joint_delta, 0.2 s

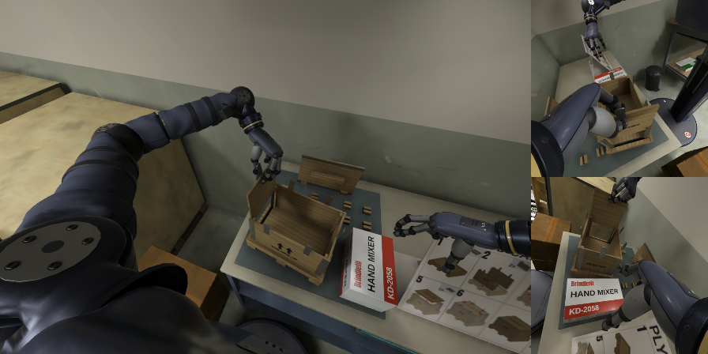R joints 69 64 -77 106 111 -55 -36, 468 -193 267, -13 14 -98, 36 93 8, 96, tips 15 -12 123, 24 101 126, 6 106 125, -10 40 67, -21 39 60. L joints 68 56 -68 89 124 -89 -46, 446 231 307, -45 -7 -89, -9 100 -4, 3, tips 15 -34 124, 24 -51 125, 6 -53 125, -10 -43 56, -22 -42 51. Torso joints 795. Base. Camera 119 39 734, 58 33 -74, 49 -87 0

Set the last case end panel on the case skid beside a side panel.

R500500500499500500499500t500501500i500503499m500500500r501500500l500500499 L499490495489496492500497t503489497i499504499m500507496r500500500l500500500 B500500500
